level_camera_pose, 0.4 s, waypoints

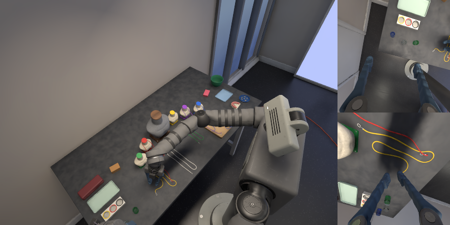R -161 1098 441, -14 98 -11, 97 12 -23, 22. L -259 931 138, -14 98 11, 62 0 79, 124. Camera 1999, -5 75 66, 100 7 0
R460774360486598489597512477022 L435733284486598511562500579124

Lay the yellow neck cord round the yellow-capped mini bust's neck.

R459776358485598489597512477022
